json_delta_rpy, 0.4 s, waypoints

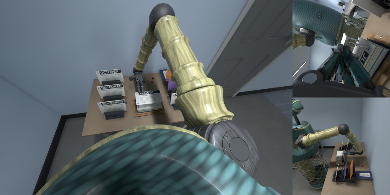R 562 -250 876, -93 36 -5, 5 -2 -100, 4. Base. Head -30 54. Camera 114 -37 1476, 51 -29 -81, -50 -87 0

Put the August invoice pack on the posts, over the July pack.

{"arm": {"position": {"x": -0.2, "y": -0.3, "z": -20.6}, "rotation": {"roll": -0.1, "pitch": -0.2, "yaw": -0.1}, "grip": 0.00}, "base": {"forward": 0.2, "left": 0.0, "turn_left": 0.0}}
